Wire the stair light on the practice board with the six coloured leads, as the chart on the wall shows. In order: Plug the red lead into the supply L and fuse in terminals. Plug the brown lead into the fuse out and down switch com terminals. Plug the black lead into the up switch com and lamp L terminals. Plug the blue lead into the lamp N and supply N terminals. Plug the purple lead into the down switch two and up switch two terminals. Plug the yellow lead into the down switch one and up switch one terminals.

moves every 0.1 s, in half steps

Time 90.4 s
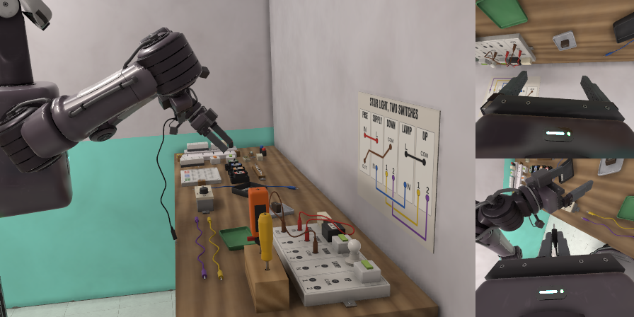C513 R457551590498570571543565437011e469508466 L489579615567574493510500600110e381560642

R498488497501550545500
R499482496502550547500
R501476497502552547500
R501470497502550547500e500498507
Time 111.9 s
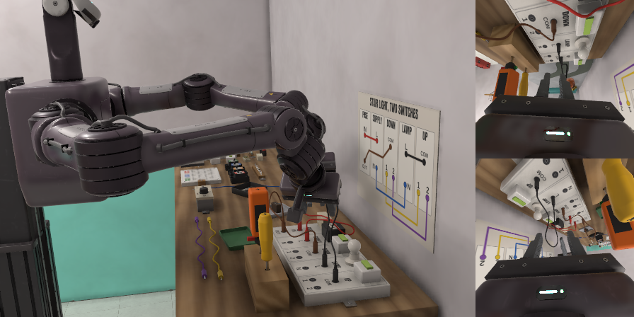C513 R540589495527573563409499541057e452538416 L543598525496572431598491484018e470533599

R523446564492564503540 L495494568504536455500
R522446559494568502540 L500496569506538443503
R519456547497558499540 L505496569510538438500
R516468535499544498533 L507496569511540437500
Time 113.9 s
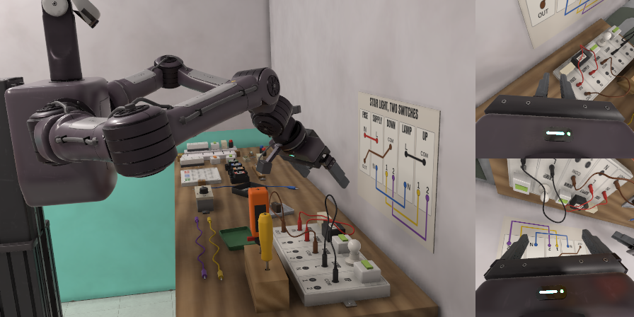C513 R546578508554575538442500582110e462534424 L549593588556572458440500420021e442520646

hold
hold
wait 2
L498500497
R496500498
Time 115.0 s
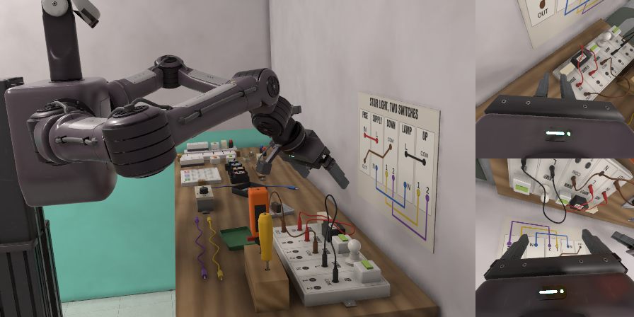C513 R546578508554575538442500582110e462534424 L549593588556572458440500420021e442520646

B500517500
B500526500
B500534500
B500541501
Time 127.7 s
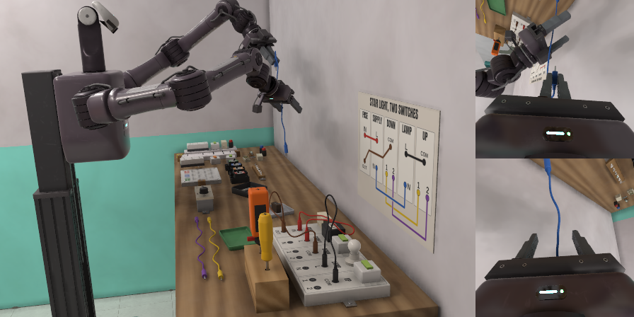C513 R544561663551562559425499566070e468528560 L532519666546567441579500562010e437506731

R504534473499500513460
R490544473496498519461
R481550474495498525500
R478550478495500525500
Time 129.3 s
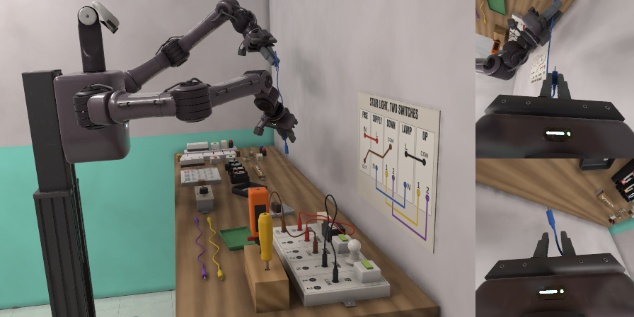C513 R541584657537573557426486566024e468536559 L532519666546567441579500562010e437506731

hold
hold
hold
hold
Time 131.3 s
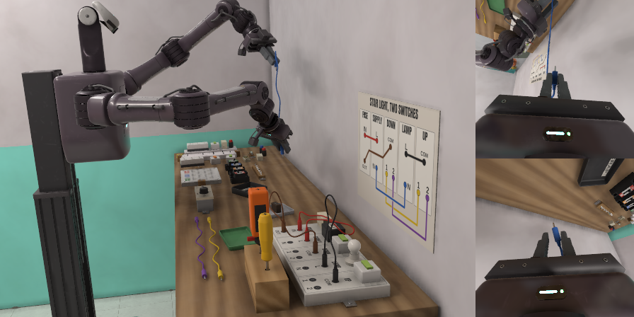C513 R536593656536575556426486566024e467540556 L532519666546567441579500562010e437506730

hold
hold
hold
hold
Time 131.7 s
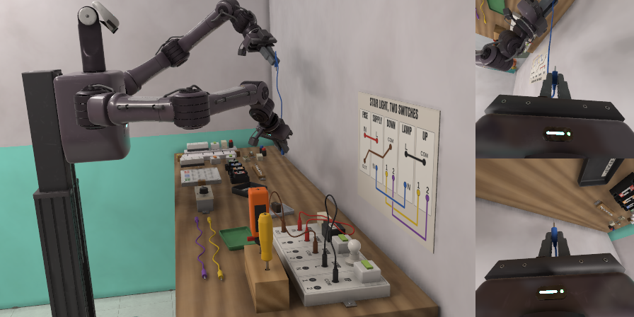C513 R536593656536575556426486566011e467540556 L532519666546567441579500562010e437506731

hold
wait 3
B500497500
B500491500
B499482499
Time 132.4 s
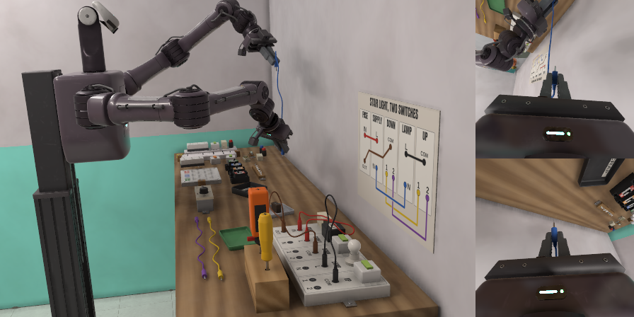C513 R537593655536575556426486566011e467540555 L532519666546566441579501562010e437506729

B498472499
B498463499
B498456499
B498450498
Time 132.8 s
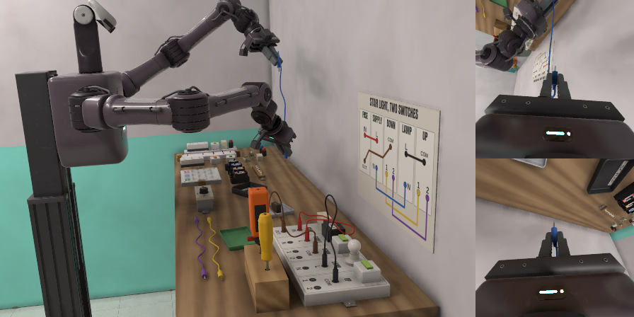C513 R538593638536575556426486566011e468540539 L534519649546567441579500562010e439506713

B498445498
B497441498
B497438499
B497437498
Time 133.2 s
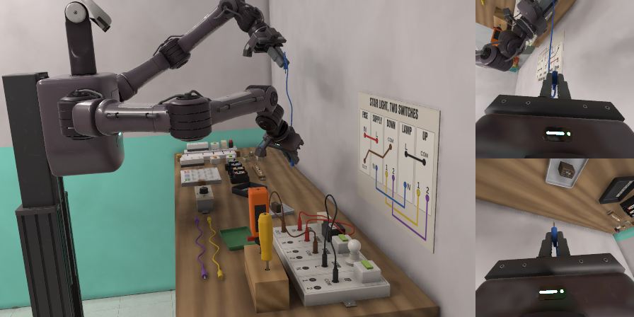C513 R541593612536575555426486566011e470540513 L536519623545567441579500561010e442506688

B497437498
R499498498 B497440498
B498443498
B498448498
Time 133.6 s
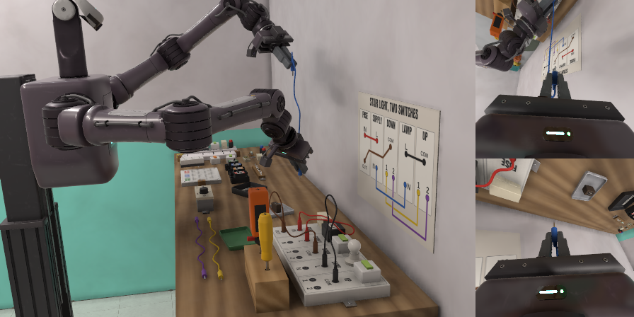C513 R543593584536575555427486567011e472540486 L539519594545567441580500561010e445506660

B498454499
B498461499
B499468499
B499477500
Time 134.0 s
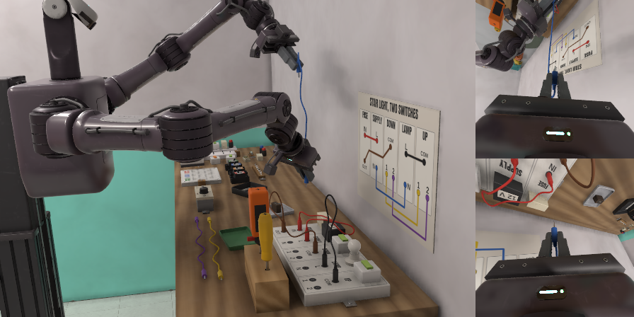C513 R545593565537575555427486567011e473540468 L541519576545567441580500560010e447506642

B499487500
hold
hold
hold
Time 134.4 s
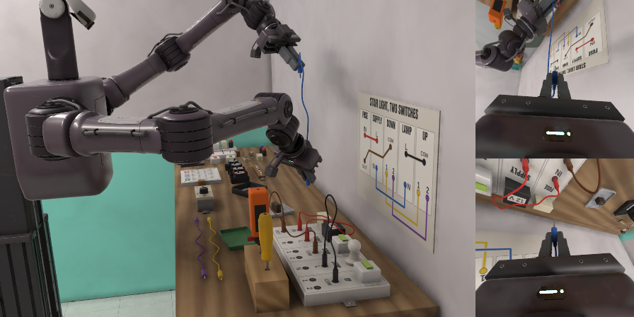C513 R545593562537575555427486567011e474540465 L541519573545567440580500560010e447506639

hold
hold
hold
hold
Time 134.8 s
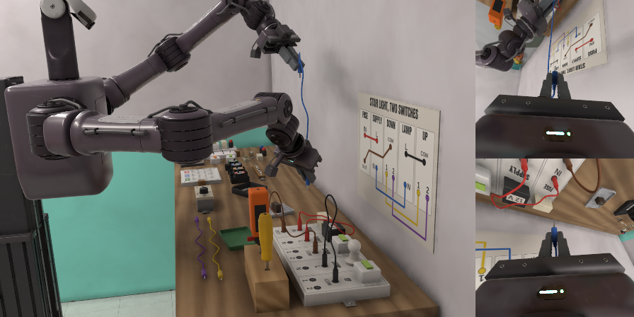C513 R545593562537575555427486567011e474540464 L541519573545567440580500560010e447506639

hold
hold
R497494499500496500500 L494506499
R496490498498492501500 L493520493499498503500
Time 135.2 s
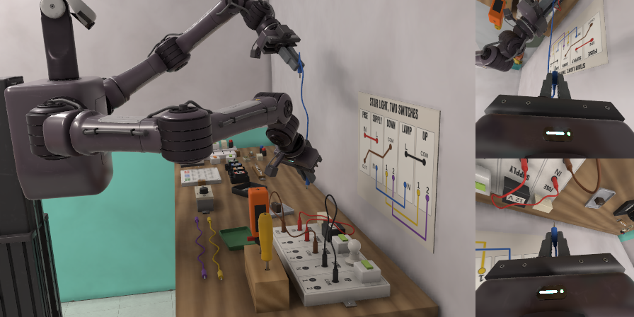C513 R545593562536575556426486566011e474540464 L541519573545567440580500560010e447507639

R493478490496482505500 L489548483500496507500
R489466476496470508500 L485578474501496509500
R486456449497460509500 L481600464500496512500
R484456424497454509500 L477610462502494513500
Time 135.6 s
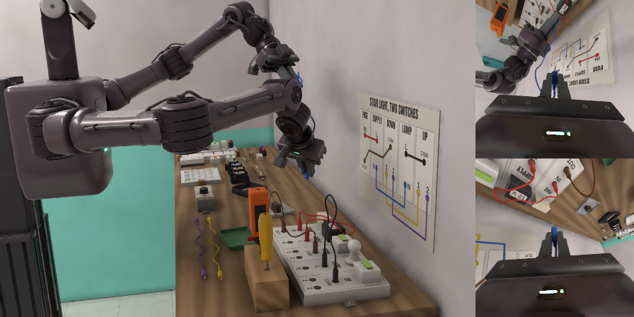C513 R543588559523578559417485553011e473535464 L539532569543569442578504563010e449515643

R482468407499454510500 L476614460502494513500
R480486401501454509500 L478614459502494513500e514548500
R481512398504452509500 L479616461502492513500e516548495
R480530401506454508500e514470553 L479614464500492512500e513548491
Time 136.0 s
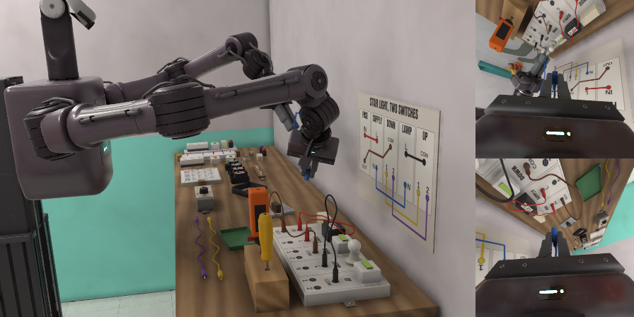C513 R540584535493578562404477517011e473528465 L534561559538575445573512567010e452526644

R483536408507462507500e513476563 L481606467500494512500
R486534413506468506500e515484562 L480598470500494512500
R485536416504476502500 L480598470500494512500
R484542414501486502500 L479604468502494511500
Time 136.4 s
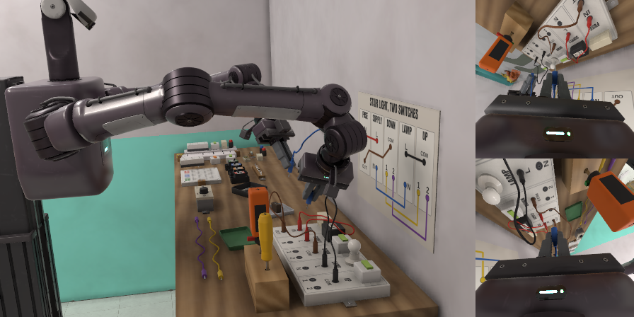C513 R537592516474574562404473492011e475524473 L530584552533578447568519571010e454536641

R484550429501494502500 L480600470503494508500
R485554455500498500500 L487586477501496504500
R486560486500500493500 L494574487501498497500e502534492
R487564506502500484500 L497568495502498484500e495534503
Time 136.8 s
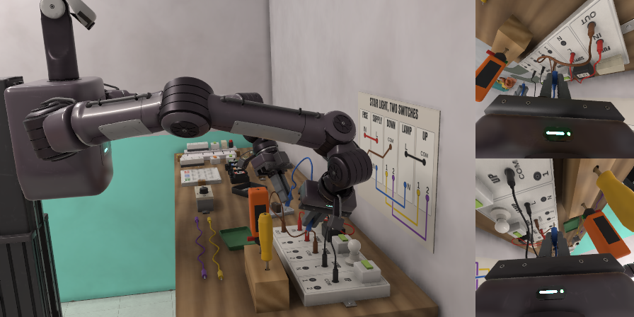C513 R535604505473574562404475489011e474529468 L528604546532580450565520573010e456545638

R487566513503500476500 L498564497502500474500e491538508
R487564513503502469500 L499562496503500469500e488542510
R493552512503502469500 L499552496505500471500e490534507
R497538509502502477500 L499542498503500479500
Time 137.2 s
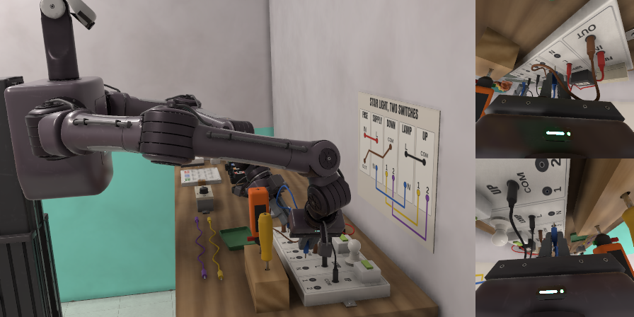C513 R534618508489576564401495489011e467539452 L528618545548573452568504574010e453553641

R496524508501500487500 L500526500500500488500
R494514506 L499514503499500496500
hold
R497500502 L497500499
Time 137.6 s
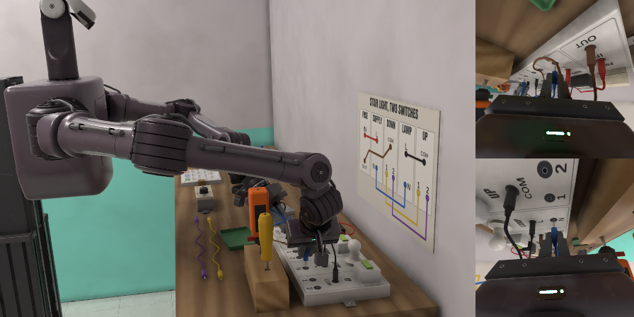C513 R533622509493576564401500488011e465541449 L529622545552571452568500574010e453556641

L497498499
hold
hold
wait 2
L498498504
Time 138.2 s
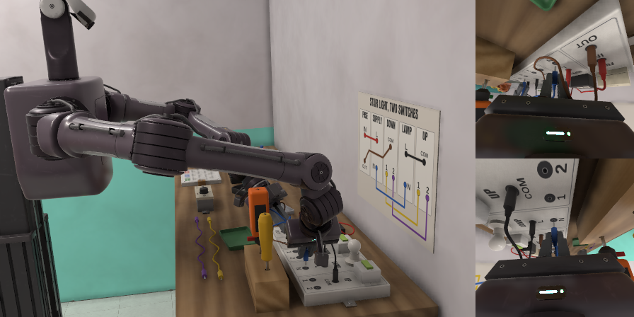C513 R533622509493576564401500489011e465541449 L528622545552571452568500574010e453556641

R497496502
hold
hold
R497498502 L498498501
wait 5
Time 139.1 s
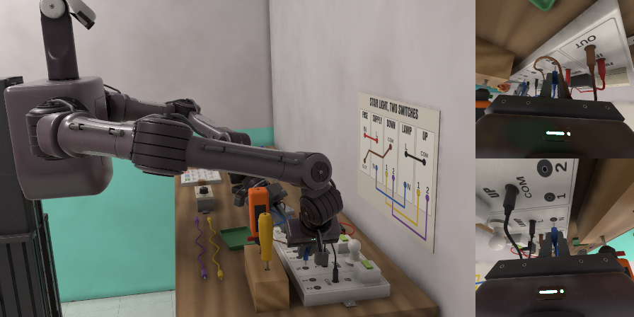C513 R533622509493576564401500489011e465541449 L529622545552571452568500574010e453556641

R496504505
R497508507 L496502501
R496506505497500499500 L497504499
R498504504 L497506499
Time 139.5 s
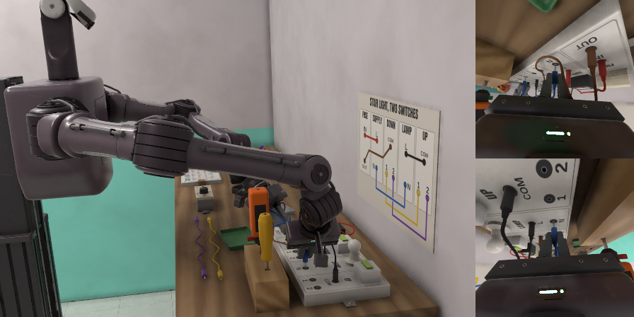C513 R533623510493577563401500488011e466542449 L529623545552571452568500574010e453556641

R497506502 L497508502
R497508502 L497508502
hold
R497502502 L497502502
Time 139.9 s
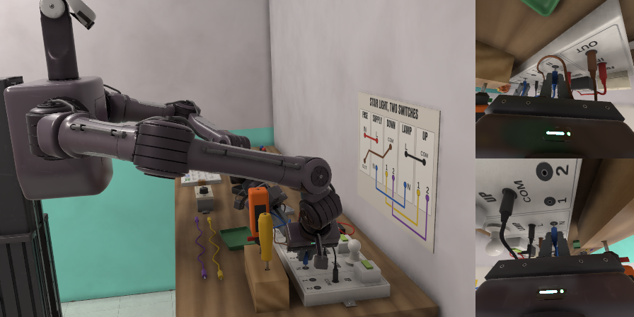C513 R533625510493577563401500488011e466543450 L528624545552571452568500574010e452557641

hold
hold
hold
L498502501502500499500
R496504501 L498504501
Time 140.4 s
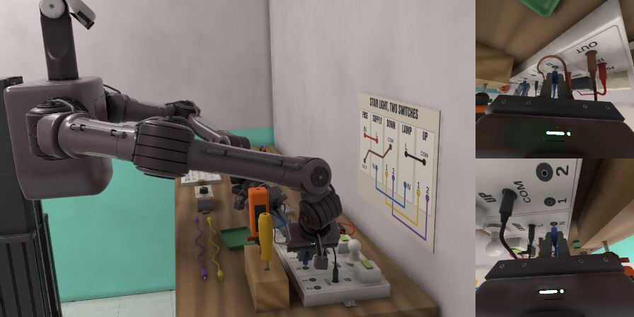C513 R533625510493577563401500488011e466543450 L528625545553570452568499574010e452557641

R497508499 L497508502
R499512498501500502500 L498512504
R499512498 L496516505501500502500
R499512498 L496516505
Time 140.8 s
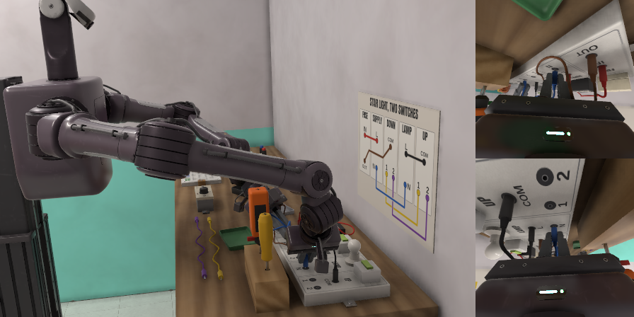C513 R533626509492576564401500488011e466544451 L528626545553570452568499574010e452558641

R501516497 L496518505
R499520496 L497522507
R501520494 L496526508
R501520494 L496530508
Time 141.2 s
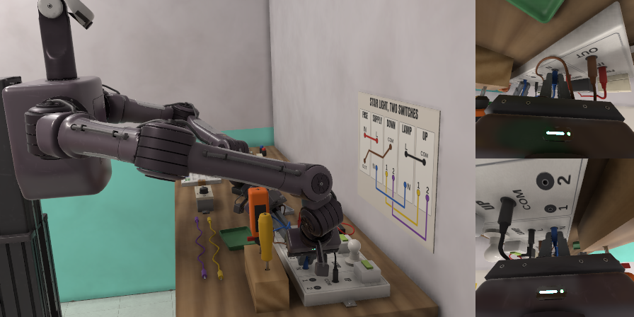C513 R533627509492576565401500488011e467545452 L528626545554569451568499574010e452559641

R503526493 L497534509
R503530491 L495534511
R503502501500500500500 L503502501500500500500
R502502499497502499500
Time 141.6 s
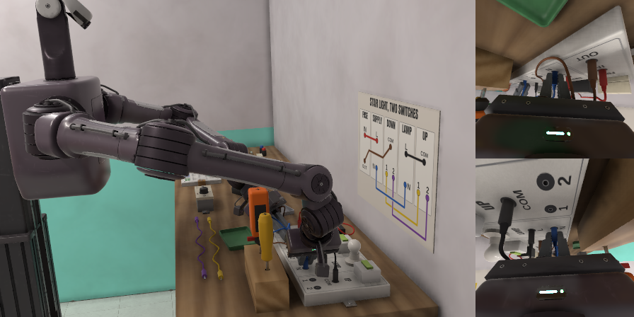C513 R533627509492575565401500488011e467545453 L528627545555568451568499574010e451560641

hold
hold
hold
hold
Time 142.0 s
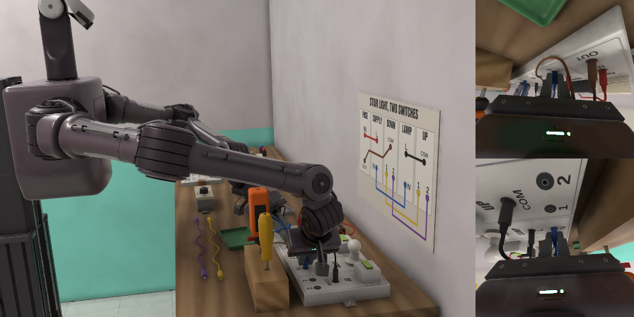C513 R533627509492576565401499488011e467545452 L528627545554568451568499573010e451560641

R499502498
R499500498496502498500 L503498501
R499498498497502499510 L503496501500500500510
R499498498497500499508 L503494501500500500509
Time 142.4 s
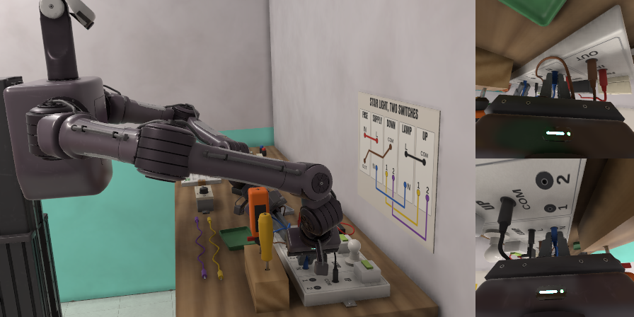C513 R533627509492576564401500489011e466544451 L528627545553569451568500573010e451560641

R499498498499500498500
hold
hold
hold
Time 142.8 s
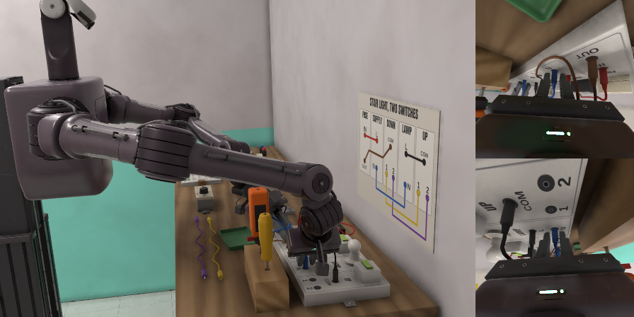C513 R534627509493577564401500489019e466544450 L529627544554569451568499573019e452559641

R497496502
R497494499 L496496505
R497490495 L493492507
R499478484 L482478517
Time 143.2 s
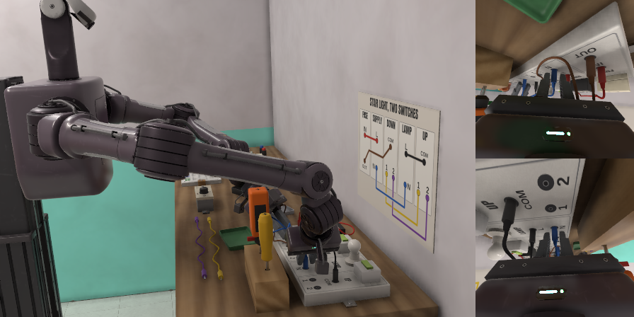C513 R534626508493577564401500489019e466544450 L528625545554569451568499573019e451559642

R500462474 L470460527500498500500
R501448476 L461438535500492500500e480468539
R498436482 L459424539500486500500
R497418492 L469416547501474502500
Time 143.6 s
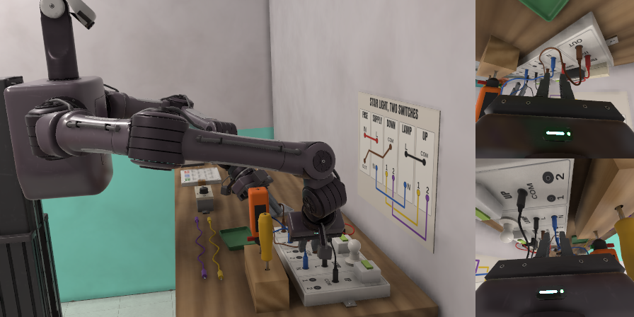C513 R534614503493577564401500489019e464538447 L520612554558569456562499579019e446553651

R497404507501496497500 L480416556501462502540
R500400526502486489500 L495422580500456500540e484466520
R502404547503474479500 L509432602501460502540e479460530
R506408570503460469500 L517438616502474506540
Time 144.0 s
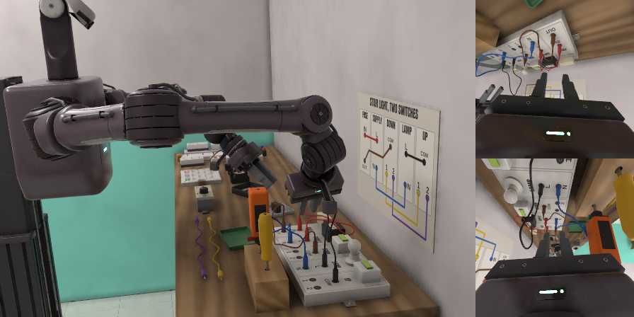C513 R535592509493576564404512475019e463529448 L520595572567570474537499593037e442545657

R504416586505450461500 L519442619502488511540
R491432592506448455500 L519444619504498509540
R473450590506448455500 L518444615503502508540
R449472586506448455500e494484499 L516446604501502504537e457478529
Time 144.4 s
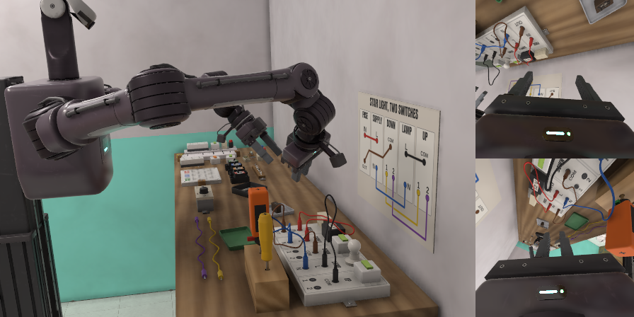C513 R532579530493576564431542442019e465522453 L525583598563574477535500594095e431540666

R429488588508446454500e491492489 L513452592e464480521
R419498587509446456500e493500490 L509468561
R417500588509448456500 L505484530
R419502587506448455500 L502494511
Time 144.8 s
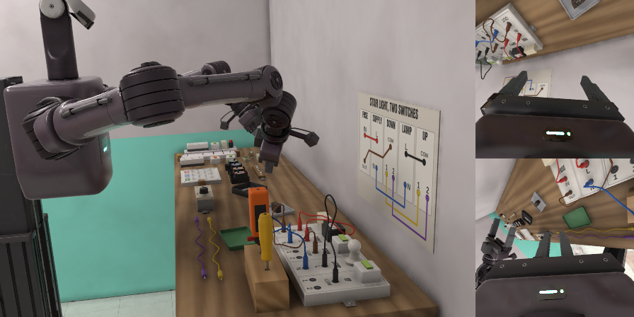C513 R515579549492575565477562425019e463520450 L527578609562574476535500594110e425537670

R417500588506448455500
R415500589508448454500
R414500588508448454500
R416500587508448454500e518482541
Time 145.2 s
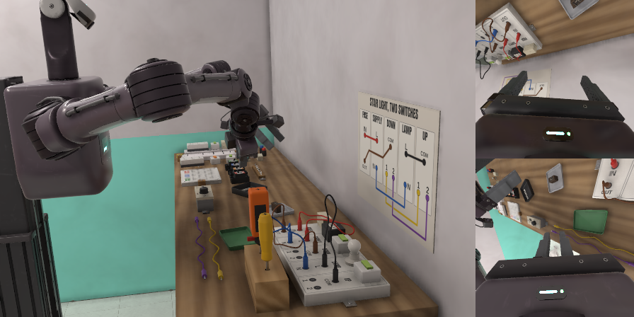C513 R497579569492575566530565430019e465519454 L527577609563574476535500594110e425537670

R419500587506448455503e520476552
R419502587506450455500e522480559
R419502584508448454500e521482565
R425514576508448454500e519484564
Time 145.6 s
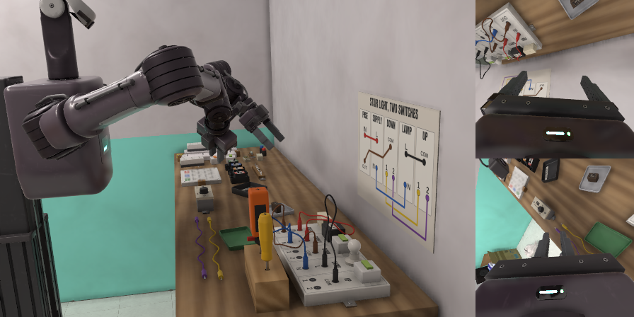C513 R479580589492574566575548454022e470514467 L527578609563574476535500594110e425536670

R434530560508450454500e515492562
R450558537508448454500e516508549
R468580516508448454500e516520539
R477594505507452457500e518530534
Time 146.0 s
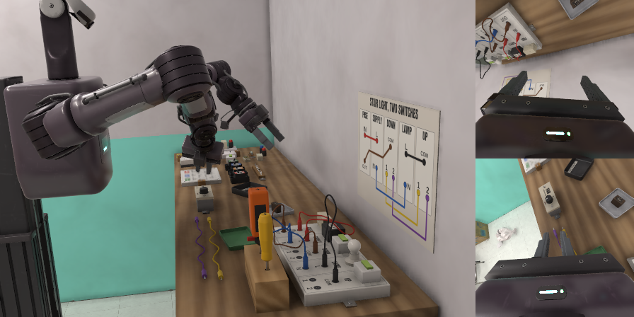C513 R470592596492574567596523486022e473514478 L527577610563574476535500594110e425536670

R479596504507456460500e517536537
R476598504505468471500e517544537
R476598504503480483500e517554537
R478592503502492492500
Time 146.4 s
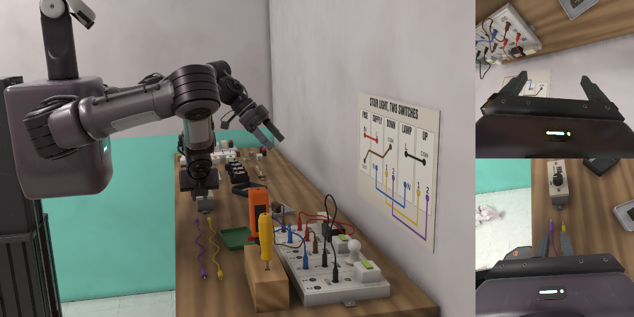C513 R465617598491573567599500512022e477523486 L527577610563574476535500594110e425537670

R482582502
R486560500
R490532499
hold
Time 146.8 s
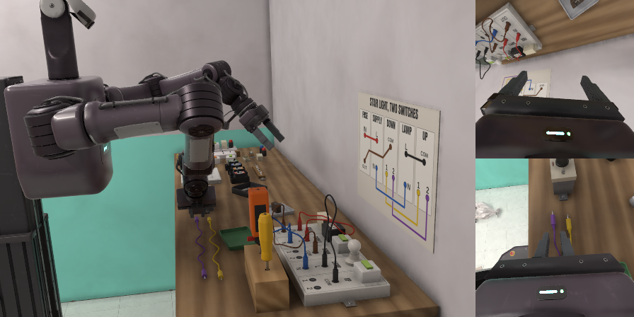C513 R463628599492573568599500512022e478532491 L527578609562574476535500594110e425536670

R497500499
R499498498
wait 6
R499500496 L498498494
hold
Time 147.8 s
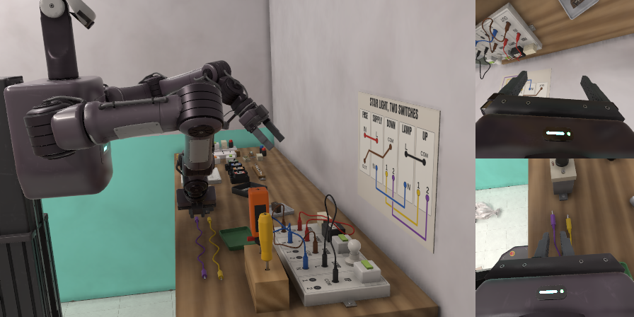C513 R463628599492573568599500512022e478533491 L527578609563574476535500594110e425536670

hold
R498498497
hold
hold
R498500501
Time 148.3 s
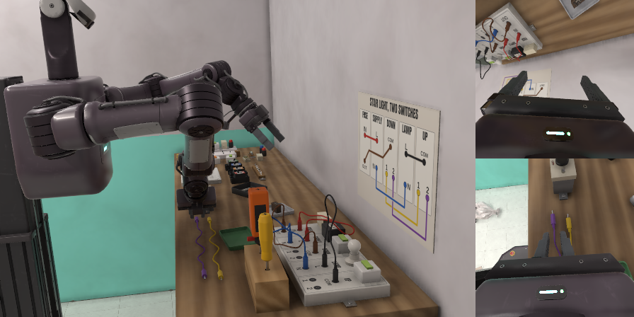C513 R463628598492573568599500512022e478533490 L527578609563574476535500594110e425536670

R497504507502498499500
R494510523
R489518538503498501500
R489522545
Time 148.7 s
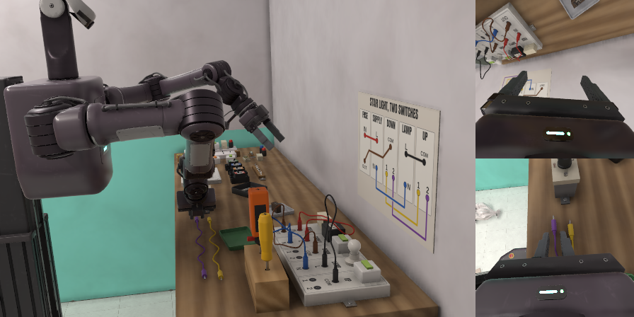C513 R462630603491572568599500513022e479536495 L527578609563574476535500594110e425536670

R490524543
R492520532 L498498497
R493516519
R497510509
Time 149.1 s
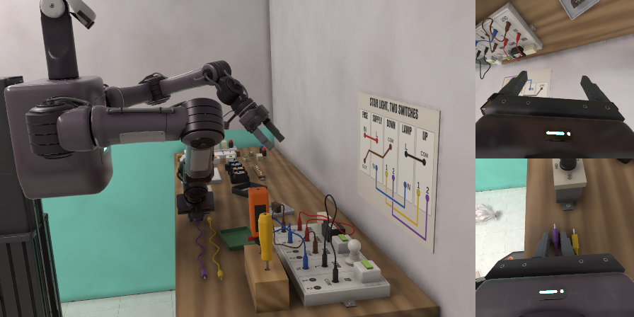C513 R460636612491572569599500513022e478541502 L527578609563574476535500594110e425536670

hold
R499500498
R498500497503498501478
hold
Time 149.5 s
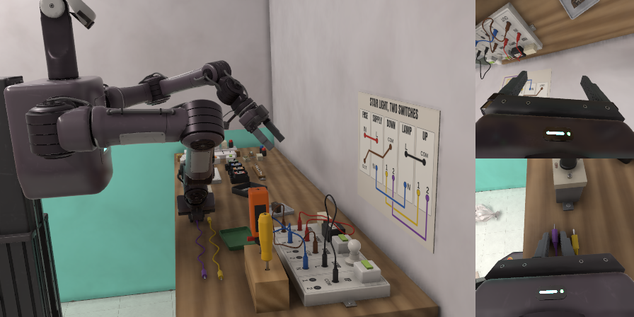C513 R460636612491572569599500514022e478542503 L527578609563574476535500594110e425536669

R499498498500500500500
hold
hold
hold
